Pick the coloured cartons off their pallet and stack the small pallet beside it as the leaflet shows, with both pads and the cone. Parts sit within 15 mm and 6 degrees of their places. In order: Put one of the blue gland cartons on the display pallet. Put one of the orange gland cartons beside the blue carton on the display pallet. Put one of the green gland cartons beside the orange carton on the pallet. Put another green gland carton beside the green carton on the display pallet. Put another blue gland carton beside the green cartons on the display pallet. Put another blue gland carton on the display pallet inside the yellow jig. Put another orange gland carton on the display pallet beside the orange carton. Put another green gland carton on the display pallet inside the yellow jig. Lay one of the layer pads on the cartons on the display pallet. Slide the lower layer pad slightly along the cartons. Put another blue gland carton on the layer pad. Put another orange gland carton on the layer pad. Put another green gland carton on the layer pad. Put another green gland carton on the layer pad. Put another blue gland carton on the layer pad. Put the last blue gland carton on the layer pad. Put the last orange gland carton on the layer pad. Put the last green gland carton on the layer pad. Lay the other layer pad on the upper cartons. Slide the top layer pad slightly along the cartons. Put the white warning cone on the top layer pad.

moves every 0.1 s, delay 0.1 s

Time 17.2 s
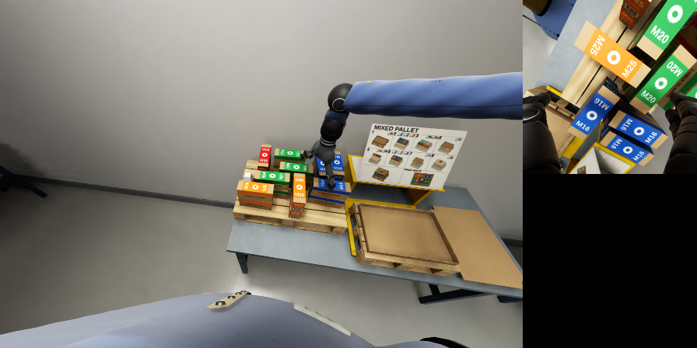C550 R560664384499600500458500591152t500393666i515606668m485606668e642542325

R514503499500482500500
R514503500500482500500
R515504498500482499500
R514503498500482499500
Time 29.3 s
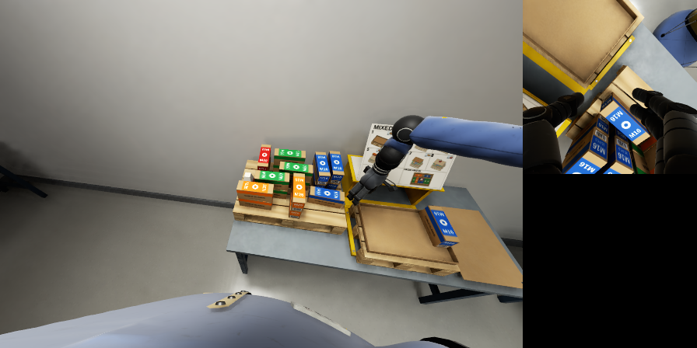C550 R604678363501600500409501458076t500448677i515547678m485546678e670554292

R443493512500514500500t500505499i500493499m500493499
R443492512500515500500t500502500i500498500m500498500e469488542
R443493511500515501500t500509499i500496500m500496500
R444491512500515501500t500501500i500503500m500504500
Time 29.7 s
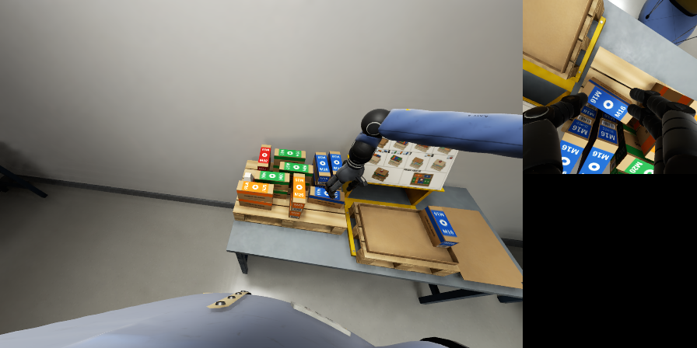C550 R580676369501600500402501478067t500453677i515542678m485542678e657551310

R444493510500515500500i500503500
R444492511500515500500m500504500
R444493511500514500500
R448493511500513500500
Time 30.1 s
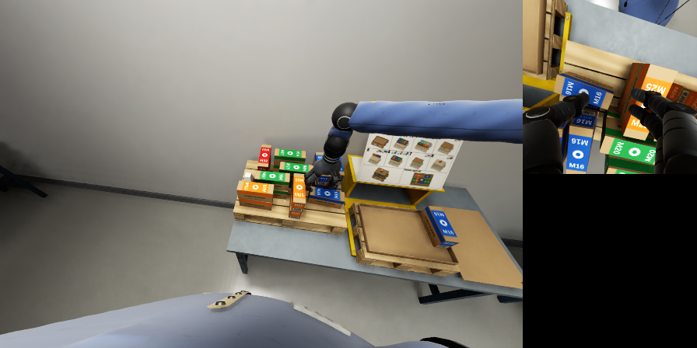C550 R557673374500600499400500501069t500454676i515545678m485545678e642554325

R455494509500512500500
R472496505501507501500
Re489473508
Re495473503
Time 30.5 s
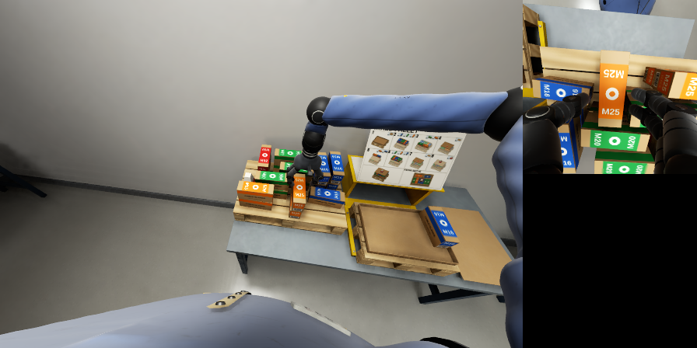C550 R543671377500600500401500514069t500453676i515545678m485545678e635555331

R501498498500500500500
R499498499
R497501500
R496514502e491481507
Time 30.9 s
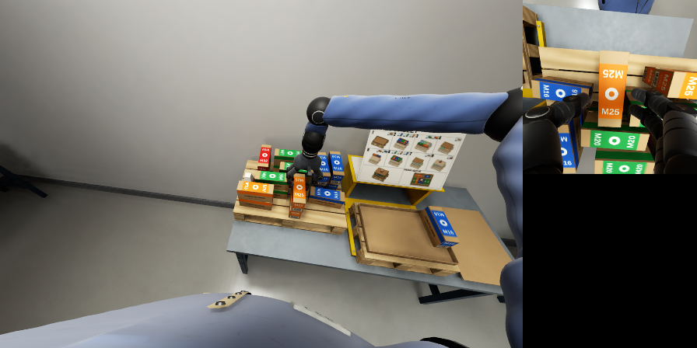C550 R543671377500600500401500514069t500453676i515545678m485545678e634555332

R496527503500499500500
R498530503
R499529499
R500516499
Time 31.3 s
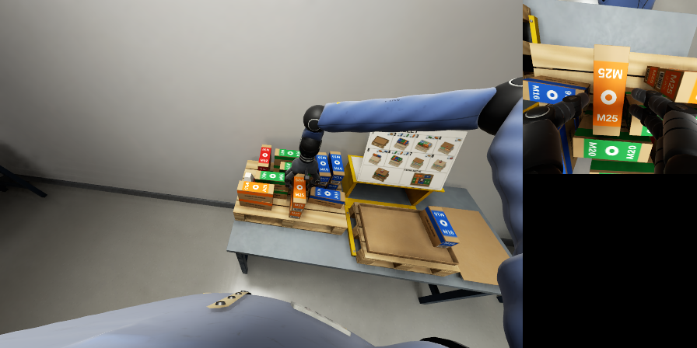C550 R542682378500600499401500513069t500453676i515545678m485545678e631556334

hold
hold
hold
hold
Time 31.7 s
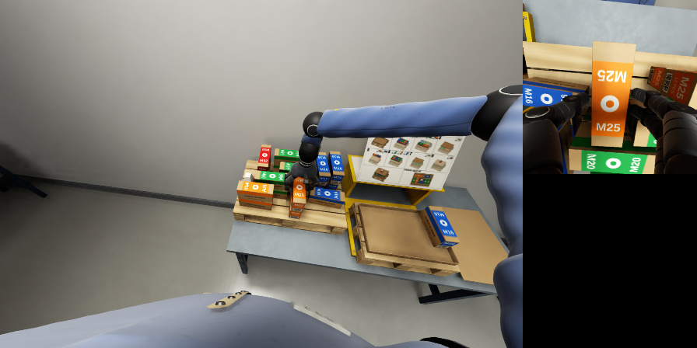C550 R542685378500600500401500513069t500453676i515545678m485545678e630557334

hold
R500500500
hold
hold
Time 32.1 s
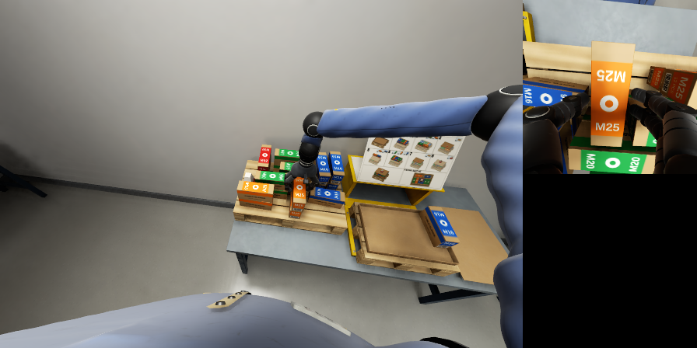C550 R542685378500600500401500513069t500453676i515545678m485545678e630557334

hold
Rt500505500i500495500m500495500
hold
Rt500505500i500495500m500495500
Rt500505500i500495500m500495500
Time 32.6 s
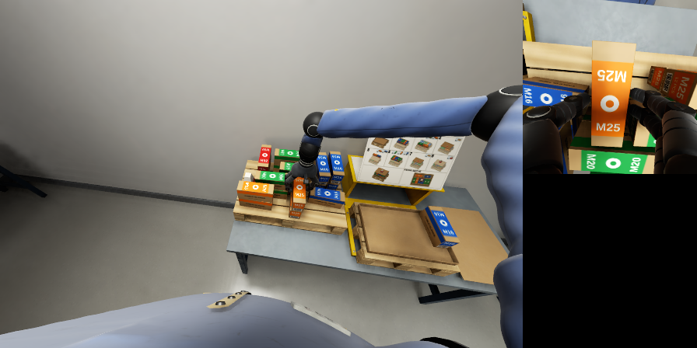C550 R542685378500600500401500513062t500457676i515542678m485542678e630557334

Rt500505500i500495500m500495500
Rt500505500i500495500m500495500
Rt500501500i500499500m500499500
Rt500506499i500495499m500495499
Rt500513497i500490498m500490498
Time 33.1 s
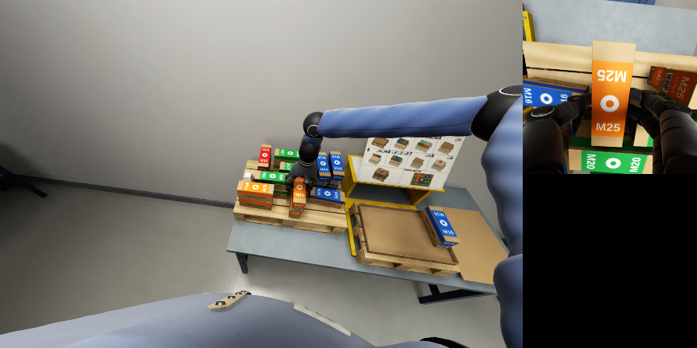C550 R542685378500600500401500513054t500461677i515538678m485538678e630557334

Rt500519495i500486497m500486497
R499491499
R500477499t500519495i500486497m500486497
R506462498i500485497
R515453495e518470487
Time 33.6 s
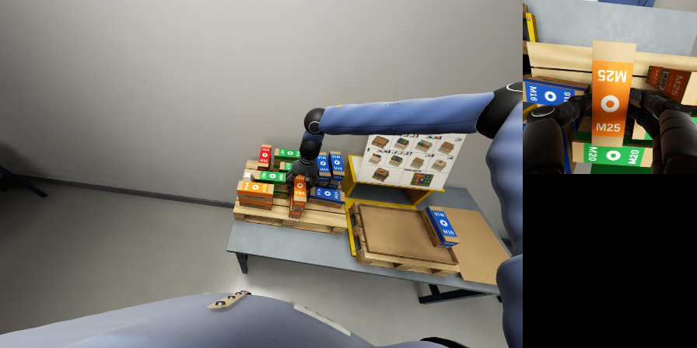C550 R543680378500600500401500513052t500463676i515537678m485537678e631555333

R527456492t500518496e522459482
R539467490e525459477
R547480488e531473471
R551493487e537492466
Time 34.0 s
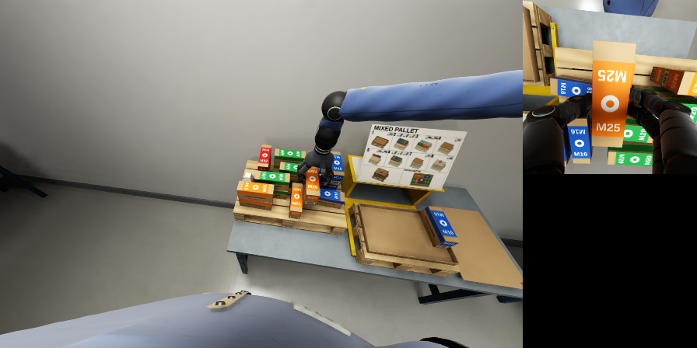C550 R559664374500600500401500513052t500463676i515537678m485537678e644537323

R553500487e536501465
R553504486e535503464
R552505486e532503464
R552505486e531505463
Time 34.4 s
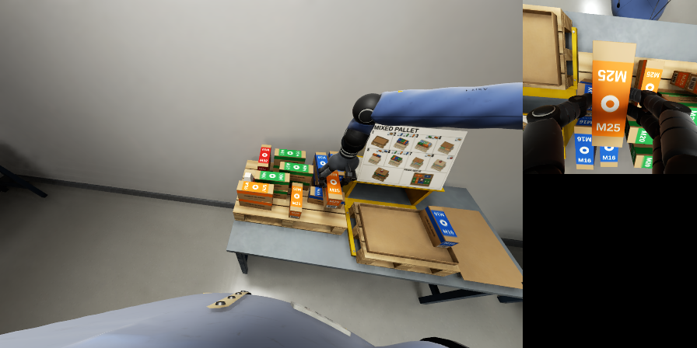C550 R578665369499600500401499513052t500463676i515537678m485537678e655537311

R552505486500501499500e529505463
R552505487e527505463
R552505487e525505463
R552505487e524508462
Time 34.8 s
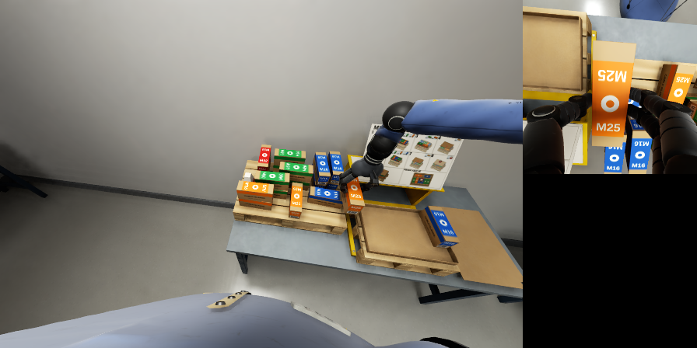C550 R603669363500600500401500514052t500463676i515537678m485537678e670539291

R552504486e524514459
R552505486e521512461
R552504486e517507465
R552504486e516505465
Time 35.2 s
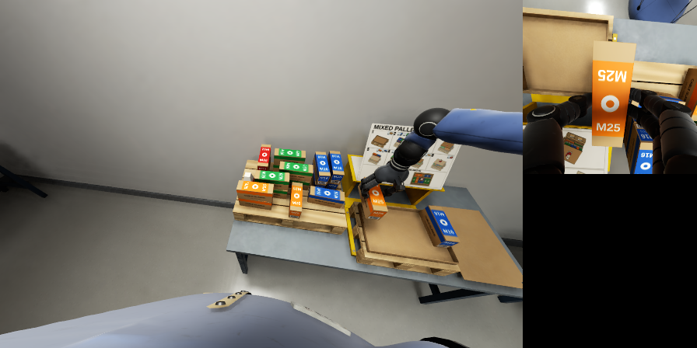C550 R626672358500600500401500514052t500463676i515537678m485537678e679543275

R552505486e513506468
R552506486e511506470
R552504487e510505471
R552504487e509507472
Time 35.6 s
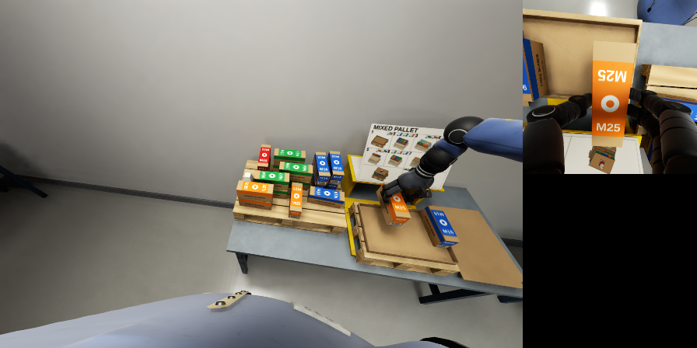C550 R645674353500600499401500514052t500463676i515537678m485537678e683544264

R552504486500501499500e508505474
R552505485e507506476
R551504486e505504481
R551505487e504504484
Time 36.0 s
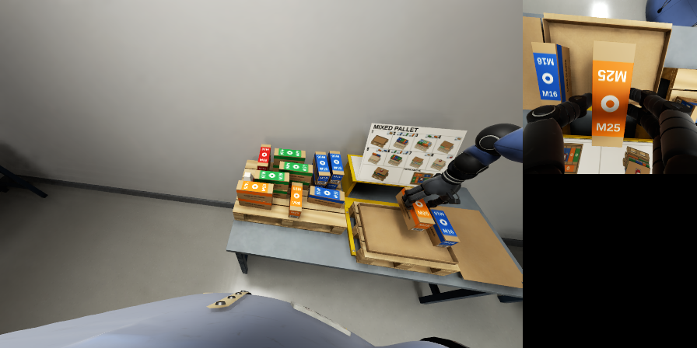C550 R671678347499600499401500515052t500463676i515537678m485537678e687546250

R549504488e503504487
R545503488
R532501491
R514500495
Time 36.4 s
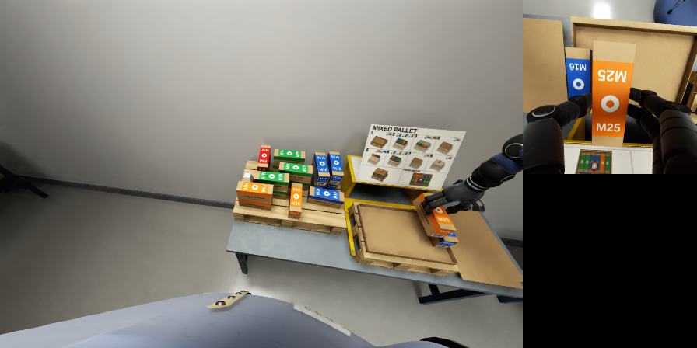C550 R689681342499600499401499515052t500463676i515537678m485537678e688549244

R502498498
hold
hold
hold
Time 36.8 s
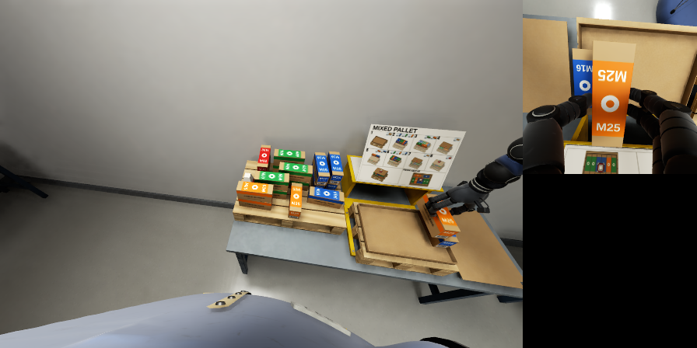C550 R690681342500600500401500515052t500463676i515537678m485537678e688549244

R496504500500500496500
R492512500499500491500
R489517500499500488500
R488518500499500487500e496512520
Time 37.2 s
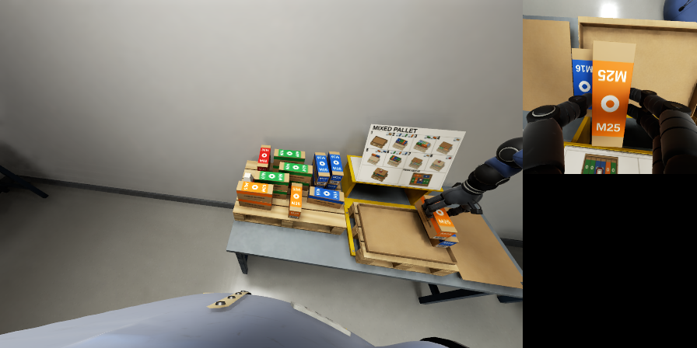C550 R688686342510599498402511515052t500463676i515537678m485537678e687550248

R489519499498500487500e495514522
R489519499498500487500
R490517500499500488500
R491518500499500489500
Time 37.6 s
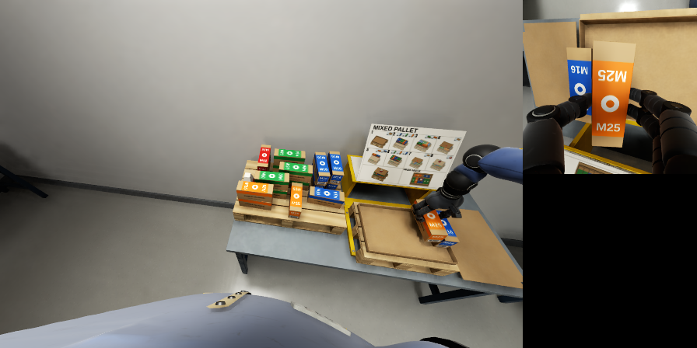C550 R685694342528596496405529514052t500463676i515537678m485537678e685554258

R494517499499500493500
R497516500
R500515500
R500511501
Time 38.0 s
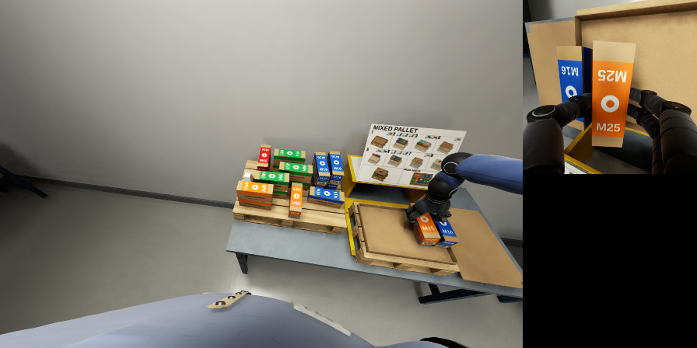C550 R685702343534594495407535514052t500463676i515537678m485537678e683558264

R499505501
R498501500
hold
hold
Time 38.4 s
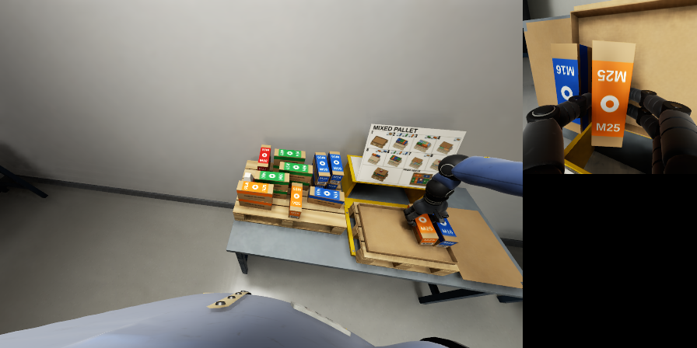C550 R685704343534594495407535514051t500463677i515536678m485536678e683558265

Rt500509498i500493499m500493499
Rt500501500i500500501m500500501
R499500500t500499500i500502500m500502500
Rt500498500i500503500m500503500
R499499499t500498500i500504500m500504500
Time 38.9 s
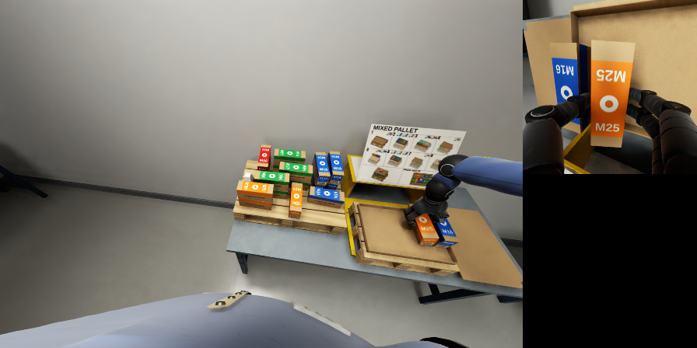C550 R685704343534594495407535514055t500460677i515538678m485538678e683558265

R498495499t500493500i500508500m500508500
R492484500t500483499i500515500m500516500e501492500
R483474503500500501500t500475499i500522500m500522500
R468474509500500502500t500470498i500526500m500526500
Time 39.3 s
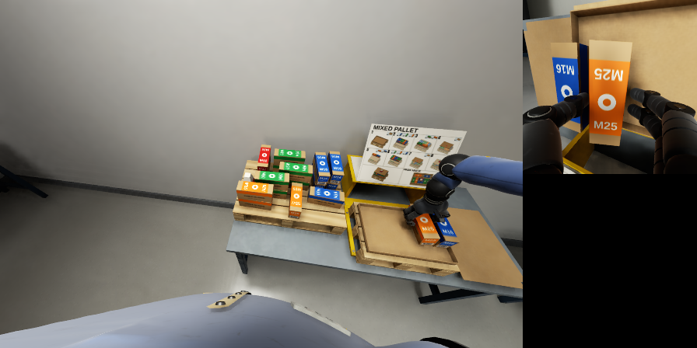C550 R683700343534594495407534514078t500448677i515548678m485549678e683555264

R454481514500500503500t500473500i500524500m500527500
R446486516500500503500t500476500i500525500m500523500e490499526
R445488516500500503500t500478498i500528496m500528496e489496529
R445488516500500503500t500480494i500529490m500528490
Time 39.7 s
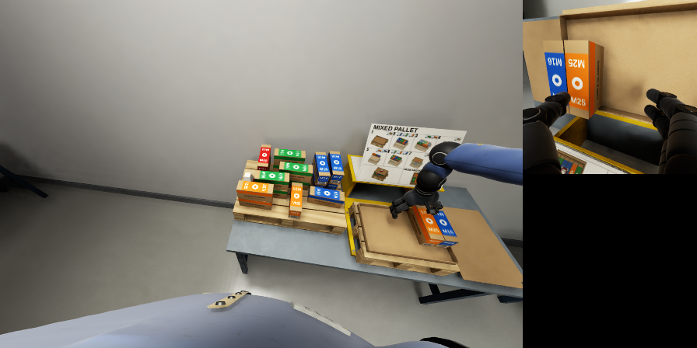C550 R664693350530595496406531514144t500414676i515580679m485581679e680553274

R445487516500500503500t500482491i500521490m500521490
R445487516500500504500t500491495
R446487516500500504500t500494496e485498530
R446487515500500503500t500496498e482496532
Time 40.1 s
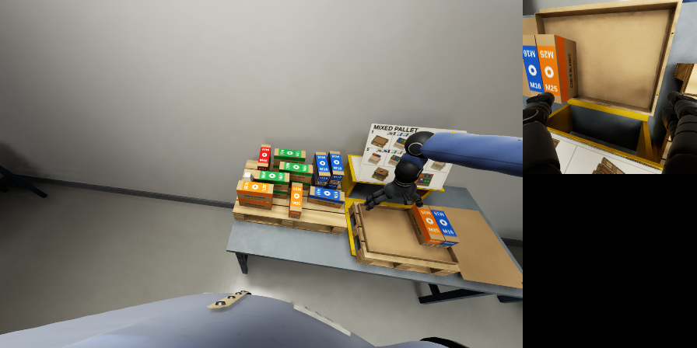C550 R641688357526597497405526514152t500395669i515605669m485605669e674552286

R445487516500500503500t500498498
R444488516500500504500t500499499
R445488516500500504500
R446487515500499503500
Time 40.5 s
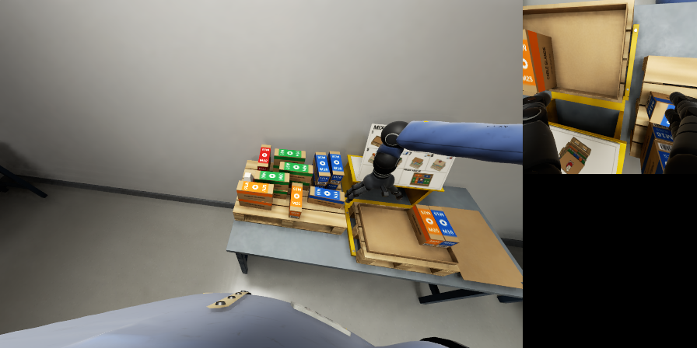C550 R622684363522597497404522514152t500393667i515606668m485606668e668552296

R446488515500499503500
R445488516501500504500
R445488516501500504500
R446487516500500503500e459456541
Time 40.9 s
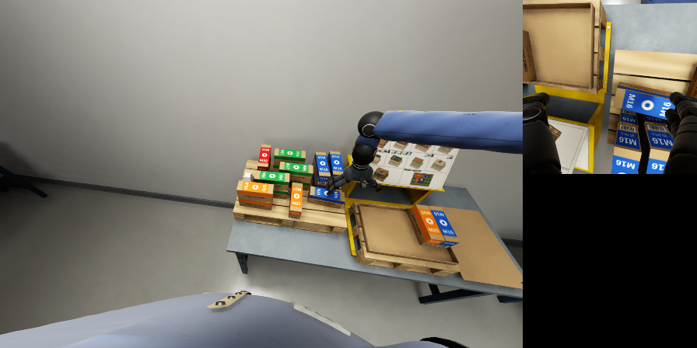C550 R596679371517599498403517514152t500393667i515606668m485606668e656552312

R445487515500500503500e456454541
R443484517501500503500e461472534
R443487516500500504500e469495526
R447488516500500504500e473500522
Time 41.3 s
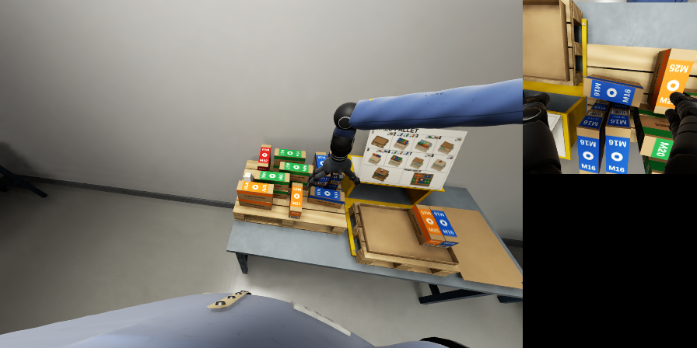C550 R574674378514599499402514514152t500393667i515606668m485606668e640540327

R447488515500499504500e471502522
R446487515501499504500e465490523
R446488515501500503500e460484524
R445487516501500503500e461488522
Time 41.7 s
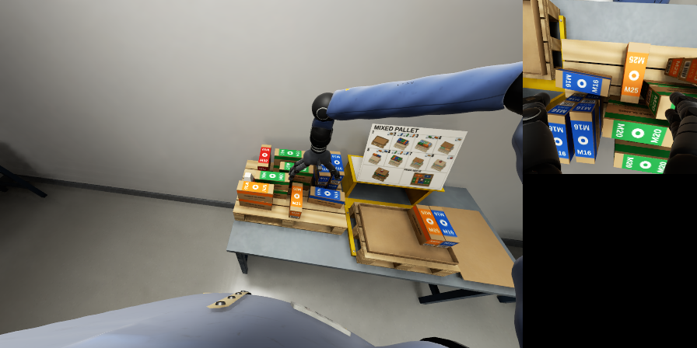C550 R554670384509600499401509513152t500393667i515606668m485606668e628538334

R444487516501500504500e465497519
R445487515500500504500e465502518
R447488515500500503500e465502517
R446492515501499504500e465506516
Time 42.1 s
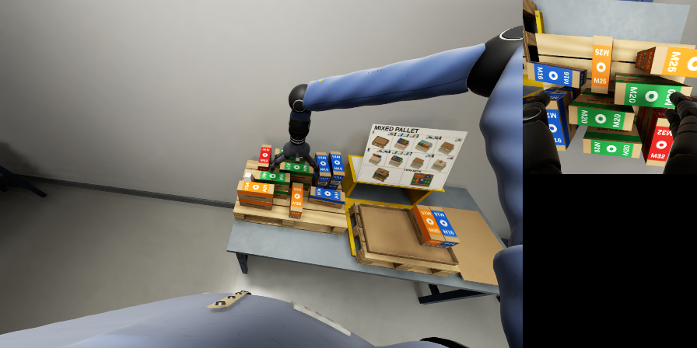C550 R529665392504600499401504514152t500393667i515606668m485606668e609534345

R449498514501499504500e466511515
R464510510e476514511
R481519505
R493516501
